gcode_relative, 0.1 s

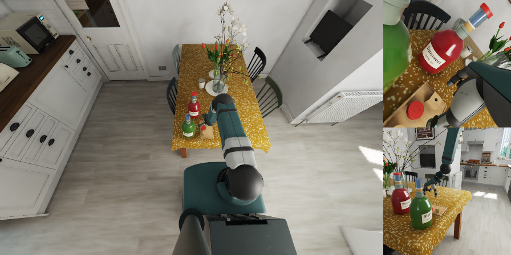R 645 32 146, 6 -7 -100, 99 13 5, 52, tips 15 1 125, 15 93 126, 7 43 74. Camera 7 171 1149, 50 -1 -87, -3 -100 0

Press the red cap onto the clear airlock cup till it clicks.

G91 G1 X2.4 Y-3.6 Z-12.7 A-1.4 B0.5 C1.6 S52.4
